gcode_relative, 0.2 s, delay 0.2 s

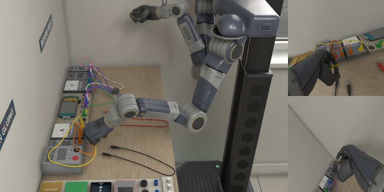R 434 -194 332, 89 19 -42, 21 -98 0, 10, tips 18 29 107, 18 65 108, 7 43 74, -10 40 66, -21 39 59. L 572 344 66, 5 -32 -95, -98 -18 1, 0, tips 17 -36 106, 19 -56 108, 6 -45 63, -10 -43 56, -22 -41 51. Base. Camera 432 1468 999, -3 -83 -55, -100 3 1

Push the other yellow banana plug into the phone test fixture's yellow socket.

T2 G91 G1 X21.6 Y-20.9 Z28.5 A8.7 B0.4 C-1.5 S0.0
T2 M100 (thumb) 0.0 -1.6 -0.9
T2 M100 (index) 0.1 1.5 -0.9
